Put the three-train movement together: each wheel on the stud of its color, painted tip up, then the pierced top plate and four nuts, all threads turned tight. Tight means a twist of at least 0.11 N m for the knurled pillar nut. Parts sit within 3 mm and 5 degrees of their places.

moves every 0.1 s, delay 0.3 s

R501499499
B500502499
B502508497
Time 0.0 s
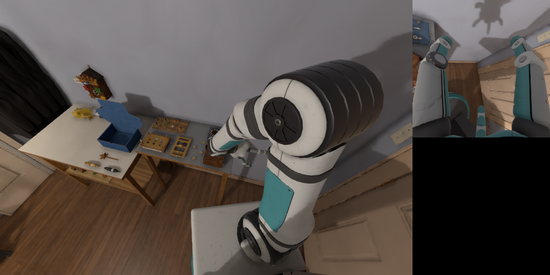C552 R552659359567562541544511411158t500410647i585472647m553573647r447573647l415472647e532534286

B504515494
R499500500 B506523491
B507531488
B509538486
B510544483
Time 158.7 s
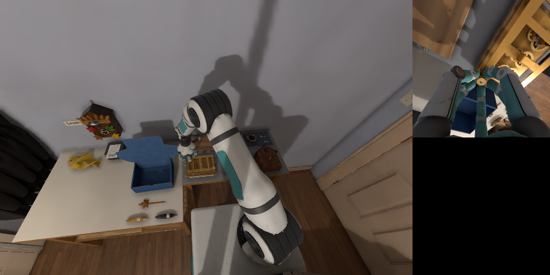C552 R470717380501600500481500402023t500481647i519493647m512516646r489516646l481494646e502573328

hold
hold
hold
hold
R501499499500501500500t500502500i498501500m499499500r501499500l501500500
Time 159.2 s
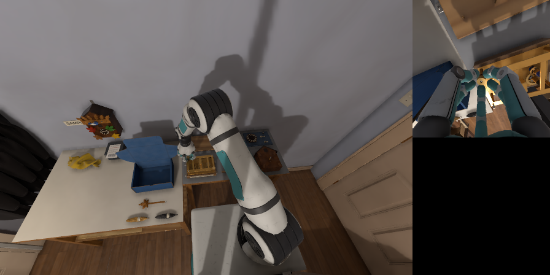C552 R470717380500600500536500407023t500481647i519493647m512516646r489516646l481494646e502572328

R501499499500503500500t500505500i495502500m497497500r503496500l504501500
R501499499500507500500t500505500i495502500
R502499499500513500500t500506500i494502500m497497500r503496500l504501500
R502499499500528500500t500501499i494502499m497496500l505501500
R501499499500543500500t500500499i496502499m497496500r500500499l504501500
R501499499500550500500t500503498m499499499r502497498l501500499
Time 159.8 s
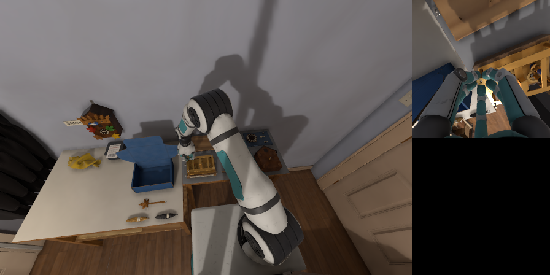C552 R470717380500600500529500404017t500485647i515495647m510514646r491513647l484495646e502572328

R501499499500552500500t500507497i493503496m497496496r504493496l506502496
R501499499500552501500t500510496i488505493m494492494r507489494l510503494
R501499499501552501500t500510495i486506491m492490493r508487492l513503493
R501499500500552500500l512503493
R500499500500552500500r506486492
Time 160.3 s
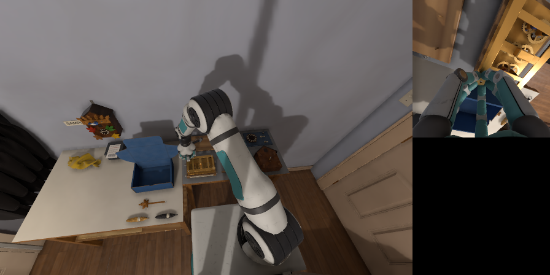C552 R470717380500600500449500414014t500486647i512495647m509512646r492513647l485496646e502572328

R500498500500553500500r506487493
R501498500500553500500
R501499500500552500500
R501498500501552500500
R501498500501552500500t500509496r505486493l512502494
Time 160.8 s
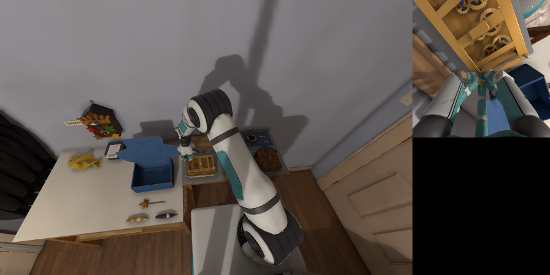C552 R470717380500600500400500493013t500487646i512495647m508512646r492513647l486496646e502572328

R501499501500552501500
R501498501500552501500
R502498500501552500500i488507492r505487492
R502499500501552500500
R502499500500552500500
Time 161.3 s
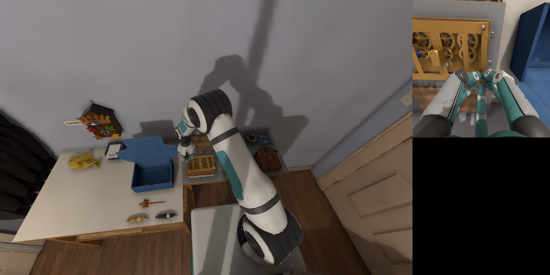C552 R470717380500600500438500578013t500486647i512495647m508511646r492513647l486496646e502573328

R502499500500552501500
R502499500500552500500
R503498500500549500500
R503499499501531500500
hold
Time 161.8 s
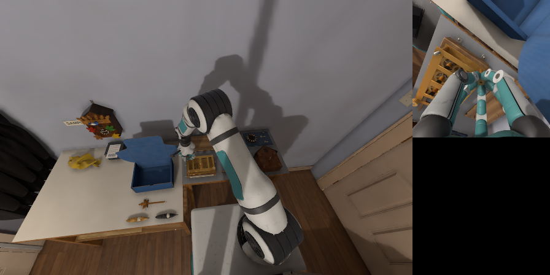C552 R470717380500600500529500596013t500486647i512495647m508511646r492513647l486495646e502573328

R502498499500502500500
Rm494491494r505487493l512503493
hold
Rt500507496i491505494m496493496r504490495l509503495
R503499499500498500500t500502498i497502498m498498498r501497498l503501498
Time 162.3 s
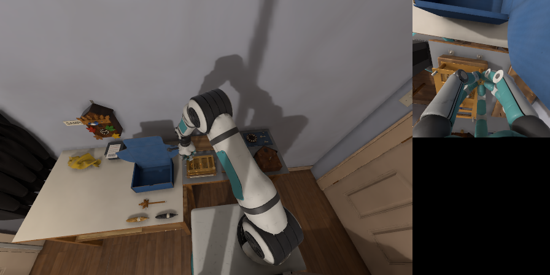C552 R470717380500600500563500578013t500486647i512495647m508511646r492512647l486495646e502572328

R503499499500496500500t500499500i501500500m500501500r500500499l499500500
R502499499500493500500r500501500
R502499499500487500500m500501500r499501500l499500500
R502499499500471500500t500499500i500500499m500501500l499500500
R502499499500456500500t500497500i502499500m502502500r498502500l497499500
R502499499500449500500t500495499i505498499m504504500r498503500l496499500
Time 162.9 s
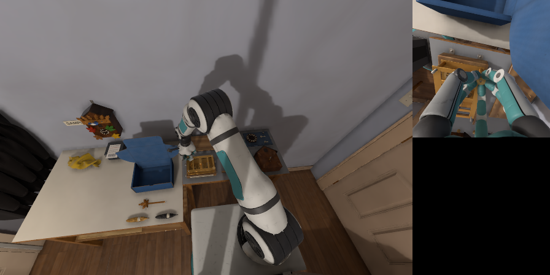C552 R470717380500600500557500582016t500484648i514495648m509513646r491514647l485495647e502572328

R501499499500448500500t500496499i505498499m503503500r498502500
R501498499500448500500t500499499l499500500
R501499499500448500500i501500500m500499500
R501499499500448500500m500499500
R501499499500448500500
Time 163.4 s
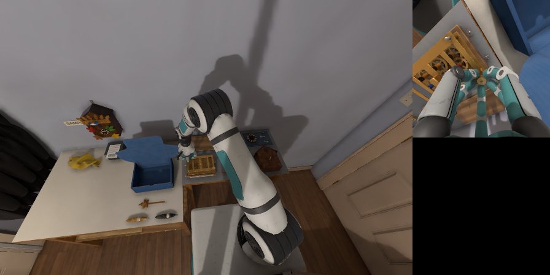C552 R470717380500600500477500597024t500480647i519494646m512516646r489516647l481494647e502572328

R501498500500448500500
R501499499500448500500
R501499499500448500500
R501499499500448500500
R501499499500448500500
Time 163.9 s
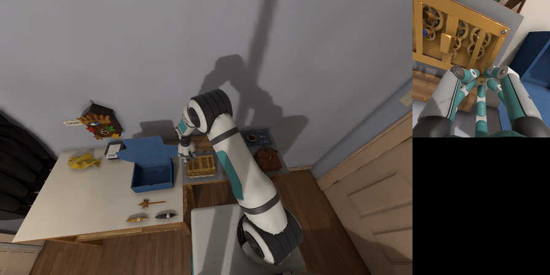C552 R470717380500600500407500536024t500480647i519494647m512516646r489516647l482494647e502572328

R501499499500448500500
R501499499500448500500
R501499499500448500500
R501499499500448500500
R501498499500448501500
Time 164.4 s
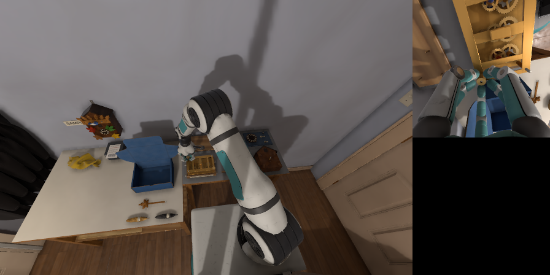C552 R470717380501600500417500444024t500480647i519494647m512516646r489516647l482494647e502573328

R501498499500448501500
R501499500500448500500
R501499499500451500500
R501499499500469500500
hold
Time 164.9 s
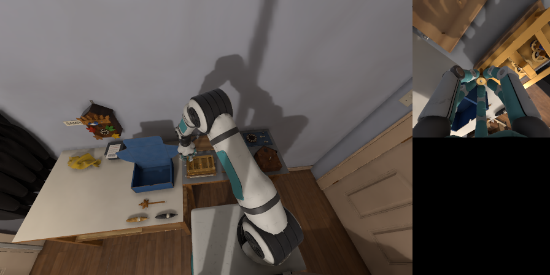C552 R470717380500600500500500400024t500480647i519494647m512516646r489516647l482494647e502572328

hold
hold
Rt500504500i497501500m498498500r502497500l503501500
R501499499501503500500t500505500i495502500m497496500r503496500l505502500
R501499499501507500500t500505500r503495500
R501499499500513500500t500505500i495502500m497496500r503495500l505502500
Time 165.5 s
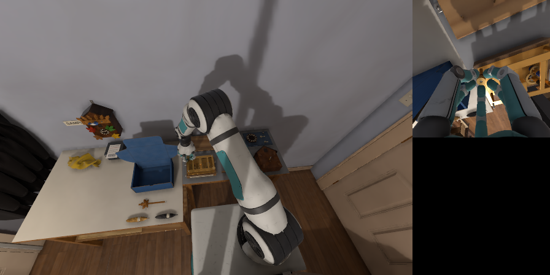C552 R470717380500600500536500407024t500480647i519494647m512516646r489516647l482494647e502573328

R502499499500528501500t500500499i495502500m499500500r501499500l503501500
R502499499500543501500t500502499i498501499m499499499r501498499l502500499
R501499499500550500500t500505497i495502496m496495496r504493495l506501496
R501500499500552500500t500508496i491503494m493491494r507489493l511503493
R501499499500552500500t500510495i488504493m492489493r508487492l514504492
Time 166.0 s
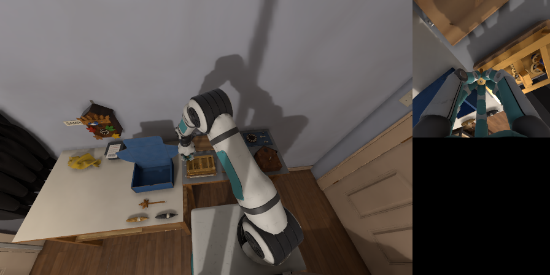C552 R470717380500600500505500400016t500484647i514495648m510513647r491513648l485496648e502572328

R501498499500552500500l513503493
R501499500500552500500m493491494
R501499500500553500500i490506493r506487492
R501498499500553500500
R501499499501552500500
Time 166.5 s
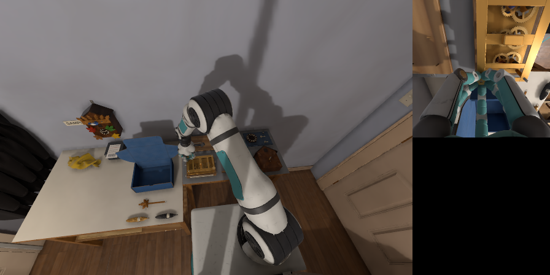C552 R470717380500600500421500439013t500486646i513495646m509511646r493512647l486496646e502572328

R501499500501552501500
R502498500500552501500
R502498500500552500500r505487493
R501499499500552500500
R501499499500552500500
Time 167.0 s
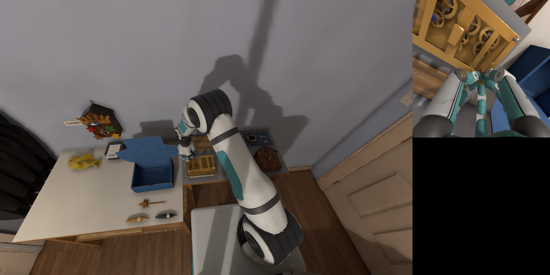C552 R470717380500600501405500531013t500486647i513495646m509511646r493512647l487496646e502572328

R501498500500552501500
R501498500500552501500r504486492l512502493
R501499500500552500500
R501499500500552500500
R501498499501552500500
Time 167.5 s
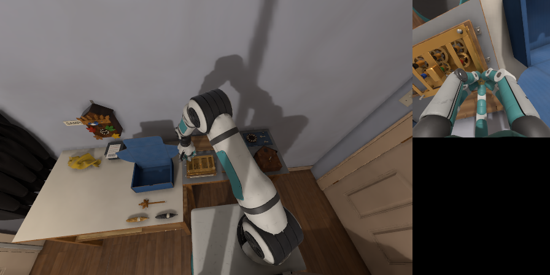C552 R470717380500600500472500596013t500486647i513495646m509512646r493512647l487496646e502573328

R502498499501549500500i489505494r506488493l512505493
R502499499500531500500
hold
R502498499500502500500
hold
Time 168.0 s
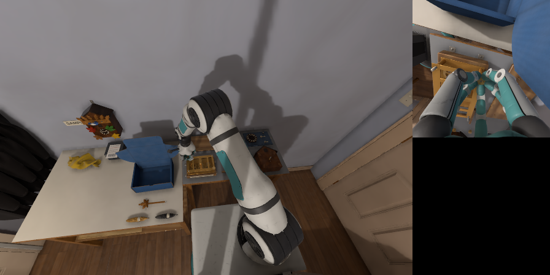C552 R470717380500600500559500581013t500486647i513496646m508512646r491511647l487495646e502572328

Ri489504494m495490494l511506493
Rt500507496i492503495m496492496r505491495l509504495
R501499499500498500500t500502499i497501499m498497499r502497499l503501499
R501499499500496500500t500499500i501500500m500501500r499500500l500499500
R502499499500493500500l499500500
R502499499500487500500m500501499r499501499l499500499
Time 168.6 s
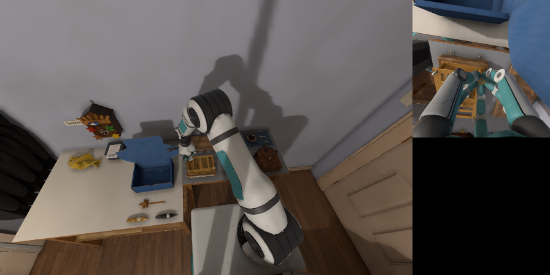C552 R470717380500600500563500578013t500485647i514496646m509512646r492511647l487495647e502572328

R501499499500472500500t500499499i501500499m500501499
R501499499500456500500t500497500i503499500m502502500r498503500l497500500
R501499499500449500500t500496500i503498499m502503500l496499500
R501499499500448500500t500497500i503498500m502502500l497499500
R501499499500448500500t500499500i501499500r499502500
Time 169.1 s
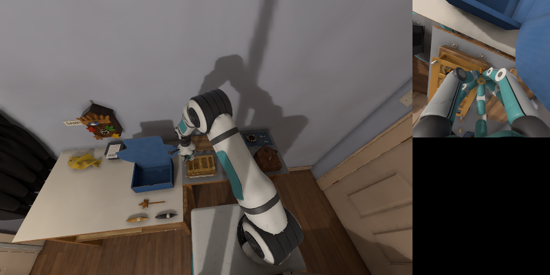C552 R470717380501600500534500594017t500483647i516496646m509514646r490512647l485494647e502573328

R501499499500448500500l499500500
R501499499500448500500
R501499500500448500500
R501498500500448500500
R501498499500448500500
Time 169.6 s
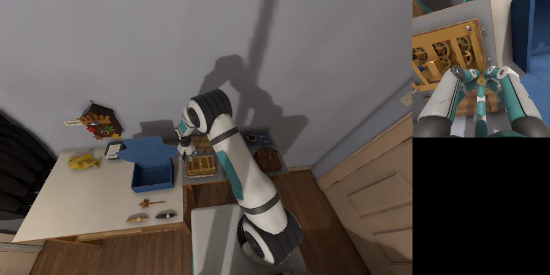C552 R470717380500600500442500581023t500480647i519494646m511516646r488515647l482493647e502573328

R501499499500448500500m500500501
R501499499500448500500
R501499499500448500500
R501499499500448500500
R502499499500448500500
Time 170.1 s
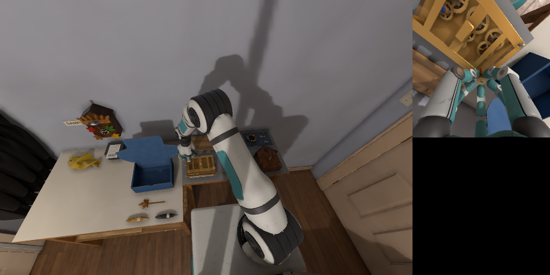C552 R470717380500600500400500498024t500480647i519494646m511516647r488516647l481493647e502572328

R502499499500448500500
R501499499500448500500
R501499499500448500500
R501499499500448500500
R501499499500448500500
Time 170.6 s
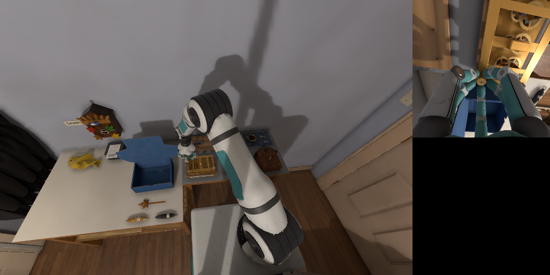C552 R470717380500600500445500416024t500480647i519494646m511516647r488516647l481493647e502573328

R501499499500451500500
R501498499500469500500
hold
hold
hold
